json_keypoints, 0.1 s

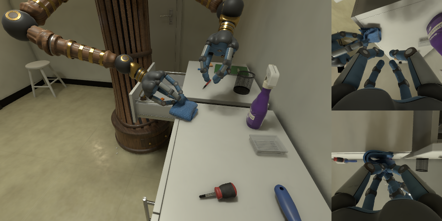R 730 -129 851, 72 52 -45, -16 76 63, 0, tips 0 -10 178, 6 5 177, -13 9 178, -17 -4 180. L 801 -29 957, 31 -56 -77, 36 82 -45, 28, tips 0 24 179, 24 0 179, 0 -23 179, -24 0 179. Camera 1188 -504 1223, -67 45 -59, 56 83 -1
{"right": {"points": [643.2, -192.3, 905.3, 731.3, -137.1, 844.6, 728.1, -121.8, 857.1], "thumb": [0.0, -10.1, 178.3], "index": [6.1, 5.3, 176.6], "middle": [-12.8, 8.6, 178.3], "ring": [-17.2, -3.6, 180.2]}, "left": {"points": [764.1, 38.0, 1049.1, 809.3, -9.9, 946.0, 792.2, -48.9, 967.7], "thumb": [0.0, 23.9, 179.0], "index": [24.3, -0.1, 179.2], "middle": [0.2, -23.5, 178.7], "ring": [-23.8, 0.2, 178.9]}}

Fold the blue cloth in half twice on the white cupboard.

{"right": {"points": [649.1, -202.0, 907.3, 734.7, -142.9, 846.7, 730.8, -127.8, 859.2], "thumb": [0.0, 20.2, 155.7], "index": [-31.4, -0.1, 143.2], "middle": [0.3, -34.3, 141.3], "ring": [29.3, -0.4, 142.3]}, "left": {"points": [764.2, 38.0, 1049.1, 809.4, -9.8, 945.9, 792.2, -49.1, 967.7], "thumb": [0.0, 24.6, 178.9], "index": [24.4, 0.6, 178.8], "middle": [0.2, -23.8, 178.9], "ring": [-23.5, 0.3, 179.2]}}
